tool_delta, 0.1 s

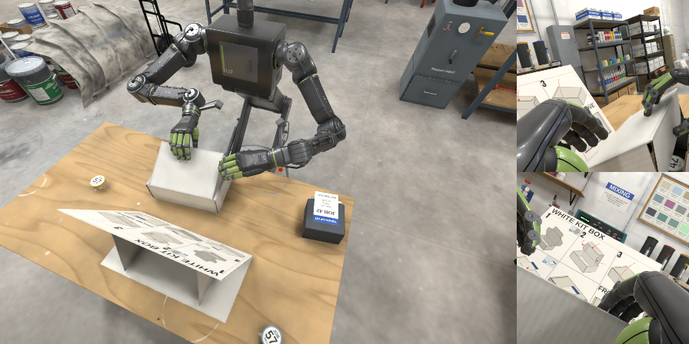R -227 633 578, 6 76 -65, -19 -63 -75, 44, tips 16 19 124, 21 77 126, 4 79 125, -12 83 122, -27 77 109. L -81 612 511, -64 73 23, 74 51 44, 58, tips 15 -10 124, 21 -83 125, 4 -83 125, -12 -84 122, -28 -86 109. Base. Camera 767, 1 78 62, 100 -1 0

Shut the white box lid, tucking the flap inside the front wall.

R498494506499500500484t500505499i500495499m500498499r500499500l500498500 L500500500500500500499t500501500m500500500r500500500l500500500 B500500500
